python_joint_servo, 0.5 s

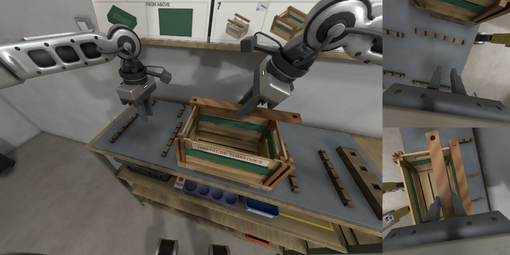R joints 103 49 -85 116 -82 77 -11, 428 -113 213, 25 31 -92, 96 -21 18, 27. L joints 101 44 -93 101 -82 93 -45, 446 184 153, 0 0 -100, -98 21 0, 22. Torso joints 410. Base. Camera 121 7 426, 71 6 -70, 8 -100 0
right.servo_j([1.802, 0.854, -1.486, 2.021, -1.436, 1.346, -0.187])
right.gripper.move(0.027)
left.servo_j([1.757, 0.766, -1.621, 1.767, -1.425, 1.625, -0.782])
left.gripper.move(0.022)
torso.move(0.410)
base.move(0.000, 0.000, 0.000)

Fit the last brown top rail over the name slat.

right.servo_j([1.787, 0.866, -1.473, 2.265, -1.327, 1.311, 0.062])
right.gripper.move(0.000)
left.servo_j([1.758, 0.765, -1.621, 1.766, -1.425, 1.625, -0.782])
